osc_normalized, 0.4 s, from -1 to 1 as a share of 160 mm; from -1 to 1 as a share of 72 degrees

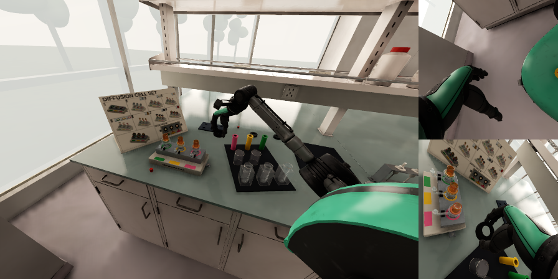R 565 -398 1025, 0 -1 -100, 100 1 0, 45, tips 15 16 124, 24 76 125, 7 76 125, -10 43 56, -22 42 51. L 132 312 419, -13 16 -98, -99 7 14, 96, tips 15 12 123, 21 -106 124, 4 -106 125, -13 -107 122, -28 -104 102. Base. Head -32 28. Camera 122 -49 1342, 70 -47 -54, -53 -85 5

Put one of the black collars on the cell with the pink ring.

[0.000, 0.000, 0.000, 0.000, 0.000, 0.000, 0.38, 0.000, 0.000, 0.000, 0.000, 0.000, 0.000, 0.000, 0.000, 0.000, 0.000, 0.000, 0.000, 0.000, 0.000, 0.000, 0.000, 0.000, 0.000, 0.000, 0.000, 0.000, -1.00, 0.000, 0.000, 0.000, 0.000, 0.000, 0.000, 0.000, 0.000, 0.000, 0.000, 0.000, 0.000, 0.000, 0.000, 0.000, -0.047, -0.020, 0.093, 0.000, 0.000]
